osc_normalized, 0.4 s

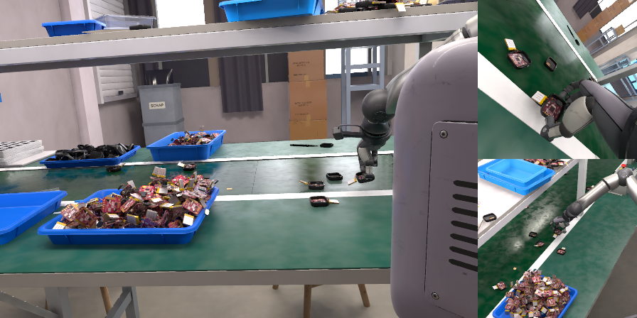R 469 -471 35, 0 1 -100, 65 -76 -1, 26, tips 13 13 91, 13 66 91, 5 38 53, -8 36 47. Camera -17 303 291, 76 -61 -22, -64 -77 -7

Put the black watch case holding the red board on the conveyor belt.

[0.084, -0.421, -0.102, 0.000, 0.010, 0.103, 0.71, 0.000, 0.000, 0.000, 0.000, 0.000, 0.000, 0.000, 0.000, 0.000, 0.000, 0.000, 0.000]
